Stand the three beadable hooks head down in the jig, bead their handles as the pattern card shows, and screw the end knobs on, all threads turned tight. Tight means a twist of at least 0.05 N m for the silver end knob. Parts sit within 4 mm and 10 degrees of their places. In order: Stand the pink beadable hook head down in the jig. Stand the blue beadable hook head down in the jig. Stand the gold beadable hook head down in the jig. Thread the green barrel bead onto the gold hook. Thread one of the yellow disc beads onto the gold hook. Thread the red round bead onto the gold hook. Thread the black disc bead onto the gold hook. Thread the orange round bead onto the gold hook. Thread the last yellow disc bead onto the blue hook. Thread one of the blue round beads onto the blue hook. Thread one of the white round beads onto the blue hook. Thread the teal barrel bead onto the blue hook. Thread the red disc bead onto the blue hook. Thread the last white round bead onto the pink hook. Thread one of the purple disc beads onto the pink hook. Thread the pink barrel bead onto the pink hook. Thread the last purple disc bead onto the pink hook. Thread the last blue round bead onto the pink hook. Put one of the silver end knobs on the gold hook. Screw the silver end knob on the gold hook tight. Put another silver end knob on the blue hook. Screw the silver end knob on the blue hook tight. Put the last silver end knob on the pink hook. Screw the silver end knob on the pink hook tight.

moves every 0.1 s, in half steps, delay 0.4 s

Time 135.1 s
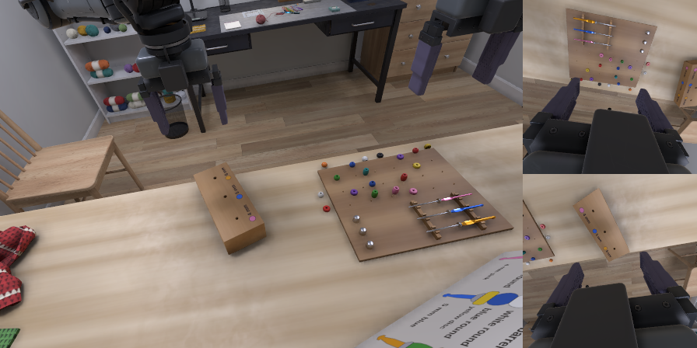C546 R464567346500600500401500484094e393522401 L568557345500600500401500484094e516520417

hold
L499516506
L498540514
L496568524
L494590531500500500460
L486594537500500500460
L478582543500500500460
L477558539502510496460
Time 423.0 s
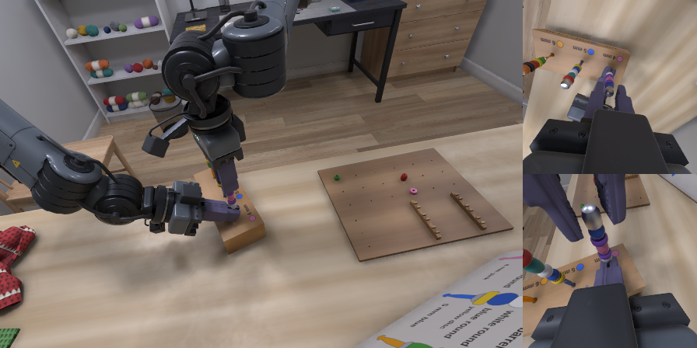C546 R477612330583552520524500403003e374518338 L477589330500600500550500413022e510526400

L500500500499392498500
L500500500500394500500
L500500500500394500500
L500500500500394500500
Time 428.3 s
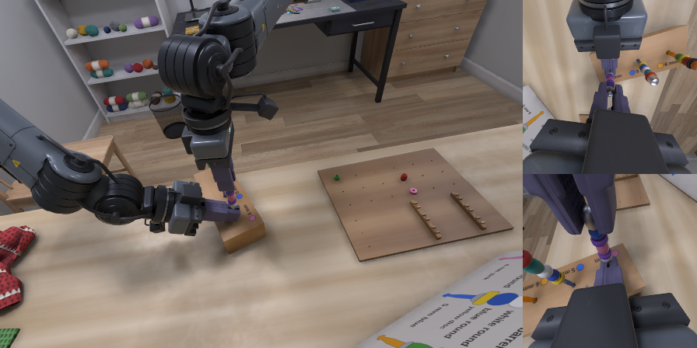C546 R477612330583553520524500403003e374518338 L476589330500600500509500600013e512526413

L502500499500606500500
L502500499500606500500e497500490
L500500500500606500500
L498500501500606500500
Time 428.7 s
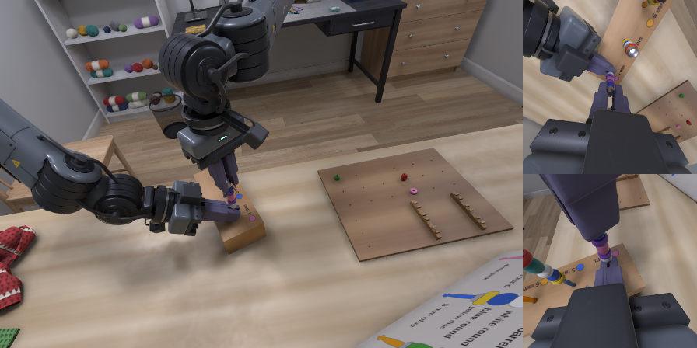C546 R477612330583552520524500403003e374518338 L476589330500600500579500562013e511526411

L500500500500608500500
L500500500500608500500
L500502500500598500500
L500502500500560500500
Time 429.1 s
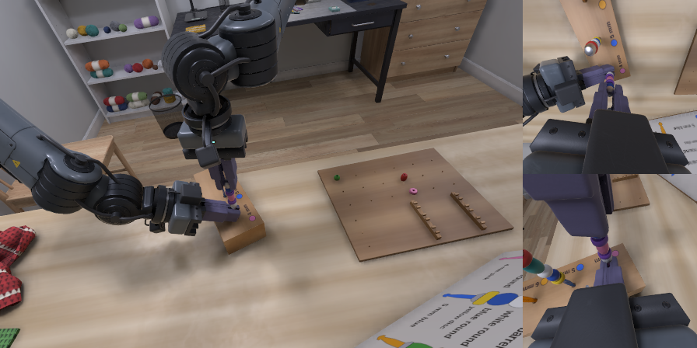C546 R477612330583552520523500403003e374518338 L476589330500600500599500485013e510526408

hold
L501500502500504500500
hold
hold
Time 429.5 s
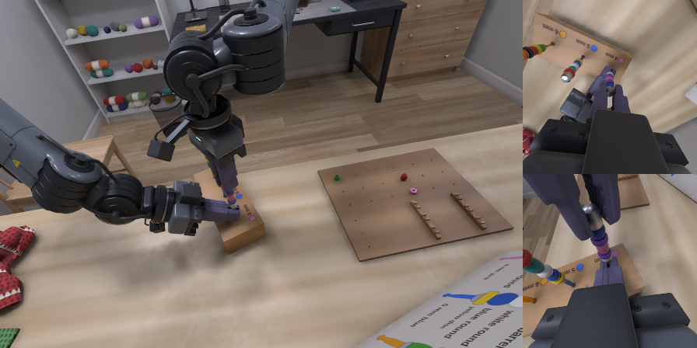C546 R477612330583552520523500403003e374518338 L477589330500600500558500419013e510526401

R500500500500498500537 L500500500502500499528
hold
hold
hold
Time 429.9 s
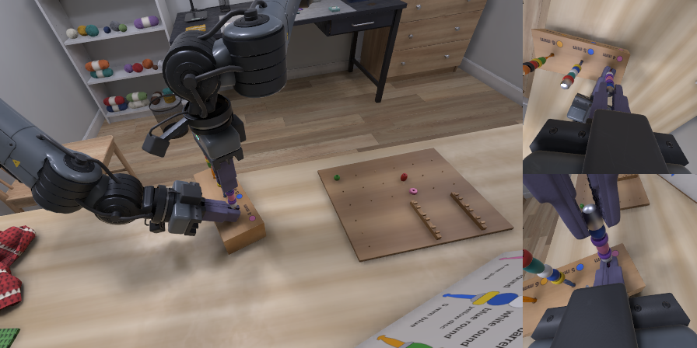C546 R477612330583553520523500403003e374518338 L477589330500600500550500413013e511526400

hold
hold
hold
hold
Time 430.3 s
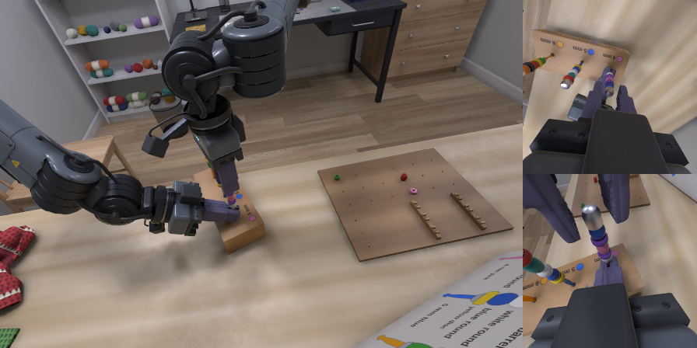C546 R477612330583553520524500403009e374517338 L477589330500600500550500413034e510526400

L500500500500492500500
L500500500500452500500
R497498500 L500500500500412500500
R479488496 L500500500500396500500
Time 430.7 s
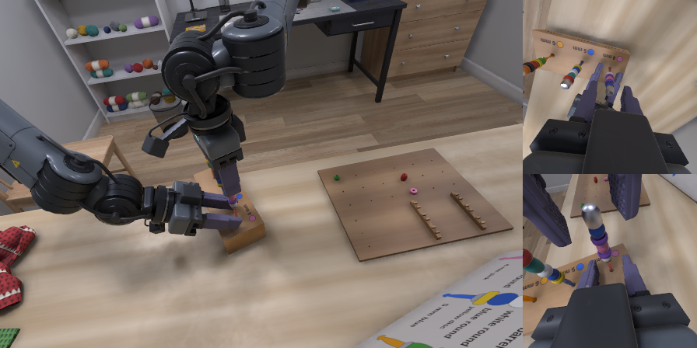C546 R477612330583553521524500403040e374517338 L477589330500600500550500413041e510526400

R456474489 L500500500498392501500
R434458484 L497500500498392501500
R424442481 L500498500500400500500
R421434481e410450490 L499480498500440500500
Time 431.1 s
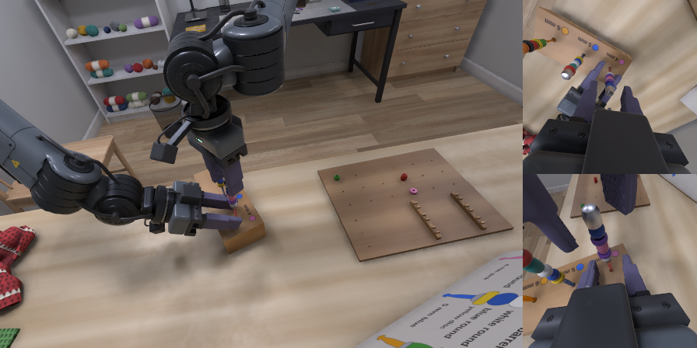C546 R477612330583552521524500403040e374517338 L477589330500600500577500436041e509526403

R427434482502500499500e417446489 L501460502500478500500
R443444486 L507444509499490498500
R461460493 L516440520499486498500e468496541
R483480495 L526454530502478499500e479494547
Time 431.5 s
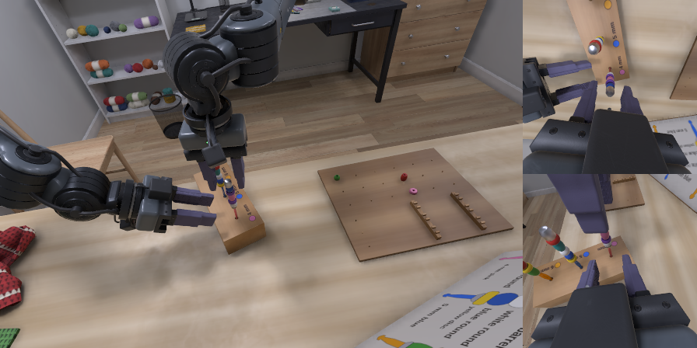C546 R464603327582553520524500403040e358511337 L477589330500600500599500512041e510526408

R496494498 L531474536502472499500e495494548
L532484541500468500500
L532486541500468500500
L526490533502474499500
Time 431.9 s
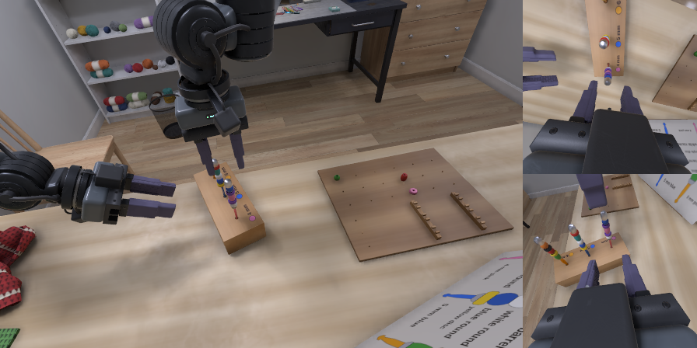C546 R451590324582553520524500403040e344502336 L478578332500600499596500527041e503526415

L521492524502478499500
L511496514500488500500
L505498506
hold
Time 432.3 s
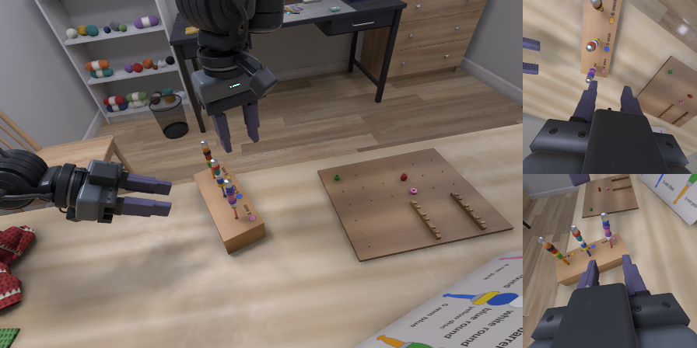C546 R450590324583552521524500403040e343501336 L485573341499600500587501548041e502524426

hold
hold
hold
hold
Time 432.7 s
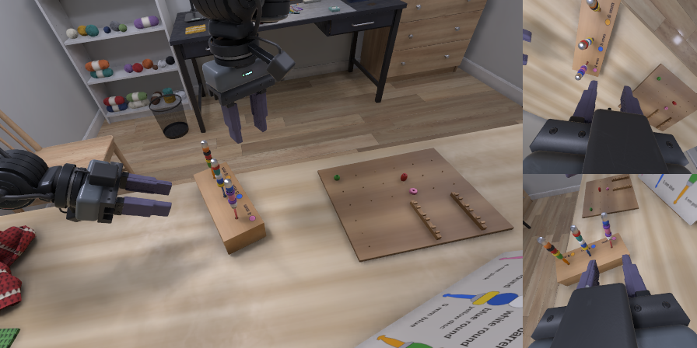C546 R450590323583552521524500403040e343501336 L488572344500600500582500557041e502523430

hold
hold
hold
hold
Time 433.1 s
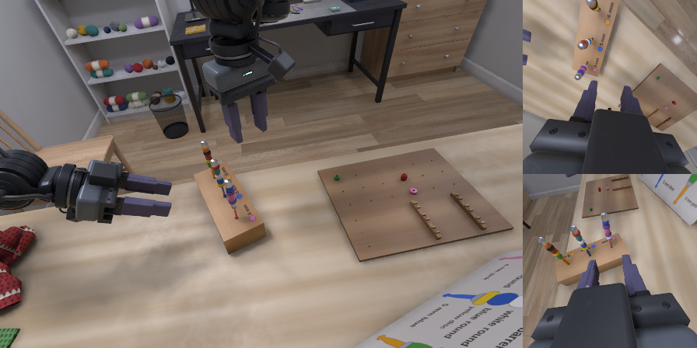C546 R450590323583552521524500403040e343501336 L488572344500600500582500557041e502523430

hold
hold
hold
hold
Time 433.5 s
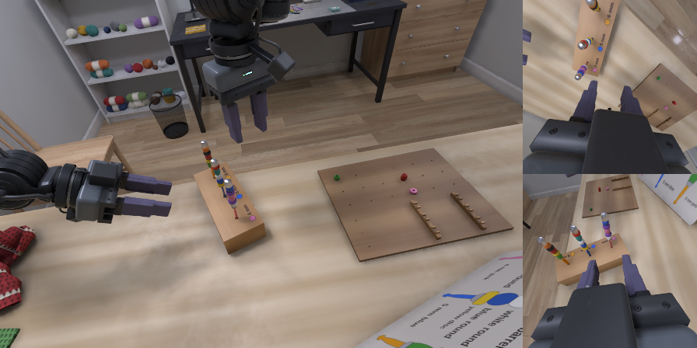C546 R450590323583552521524500403040e343501336 L488572344500600500582500557041e502523430

done
